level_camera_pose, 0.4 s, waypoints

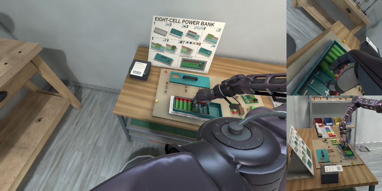R 287 551 301, 6 100 -2, -97 6 23, 22, tips 13 23 104, 21 58 106, 6 57 106, -8 34 55, -18 33 49. Base. Camera 612, 0 84 55, 100 0 0
R572638325506600498403506523022t500500500i500500500m500500500r500500500l500500500 B500500500

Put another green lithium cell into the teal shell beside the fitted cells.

R583632324504600496423506563021t499500500i499498499m500499500r500500499l500500501
